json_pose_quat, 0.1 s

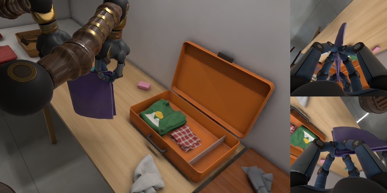R 759 -271 354, -5 10 -99, -6 99 10, 8, tips 0 -13 177, 10 -3 173, -2 15 177, -14 0 176. L 632 -160 354, 16 -8 -98, -6 99 -9, 4, tips 0 11 175, 15 0 177, 5 -13 176, -12 1 175. Base. Camera 364 -920 850, 54 58 -61, 77 -63 8
{"right": {"position": [0.759, -0.271, 0.354], "rotation": [0.023, 0.032, -0.998, -0.051], "gripper": 0.008, "thumb": [0.000, -0.013, 0.177], "index": [0.010, -0.003, 0.173], "middle": [-0.002, 0.015, 0.177], "ring": [-0.014, 0.000, 0.176]}, "left": {"position": [0.632, -0.160, 0.354], "rotation": [0.077, -0.034, 0.996, -0.041], "gripper": 0.004, "thumb": [0.000, 0.011, 0.175], "index": [0.015, 0.000, 0.177], "middle": [0.005, -0.013, 0.176], "ring": [-0.012, 0.001, 0.175]}, "base": [0.000, 0.000, 0.000]}

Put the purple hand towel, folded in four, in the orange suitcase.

{"right": {"position": [0.759, -0.291, 0.360], "rotation": [0.025, 0.078, -0.996, -0.039], "gripper": 0.000, "thumb": [0.000, 0.005, 0.164], "index": [-0.009, 0.000, 0.159], "middle": [0.000, -0.014, 0.157], "ring": [0.014, 0.000, 0.157]}, "left": {"position": [0.622, -0.192, 0.360], "rotation": [0.074, -0.078, 0.993, -0.047], "gripper": 0.000, "thumb": [0.000, -0.003, 0.166], "index": [-0.011, 0.001, 0.158], "middle": [0.000, 0.013, 0.158], "ring": [0.013, 0.000, 0.158]}}
